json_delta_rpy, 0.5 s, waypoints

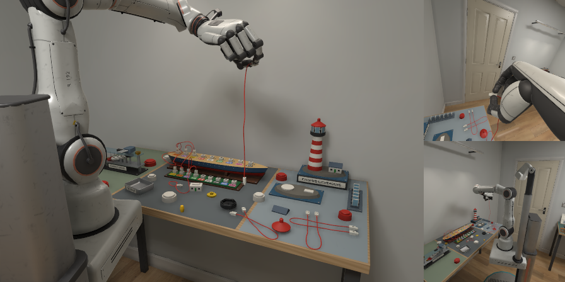R 340 -437 492, 2 -57 -82, -78 -53 34, 0, tips 24 52 155, 26 80 157, 9 63 94, -15 59 84, -30 57 77. Base. Camera -574 -410 534, 95 11 -29, 11 -99 -2

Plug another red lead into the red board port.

{"arm": {"position": {"x": 2.3, "y": 5.7, "z": -1.3}, "rotation": {"roll": 0.0, "pitch": 0.0, "yaw": 0.8}, "thumb": {"thumb_x": 0.3, "thumb_y": 3.3, "thumb_z": -1.2}, "index": {"index_x": 0.5, "index_y": -3.1, "index_z": -1.7}, "middle": {"middle_x": 0.0, "middle_y": 0.1, "middle_z": -0.6}, "ring": {"ring_x": -0.3, "ring_y": 0.0, "ring_z": -0.2}, "little": {"little_x": 0.9, "little_y": 0.0, "little_z": 0.2}}, "base": {"forward": 0.0, "left": -0.1, "turn_left": 0.0}}
